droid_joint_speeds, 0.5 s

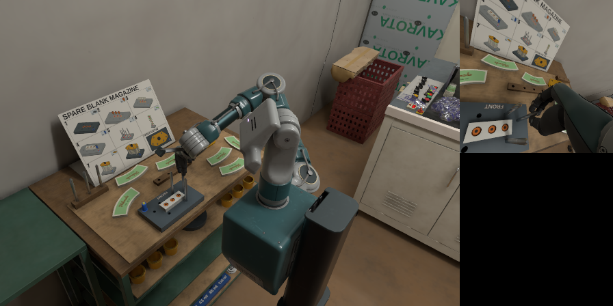R joints 119 39 -112 128 72 -91 118, 467 -105 133, 0 0 -100, 86 -52 0, 5, tips 15 36 124, 25 55 125, 6 56 125, -10 43 57, -22 41 52. Torso joints 633. Base. Camera -206 537 936, 47 -64 -61, -78 -62 5

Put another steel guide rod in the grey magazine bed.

[0.02, -0.30, 0.14, -0.60, 0.13, 0.18, -0.57, 0.79, 0.000, -0.013, 0.000, 0.000, 0.017, 0.000, 0.000, 0.015, 0.000, 0.000, -0.003, 0.006, 0.000, -0.002, 0.006, -0.002, 0.000, 0.000, 0.000]
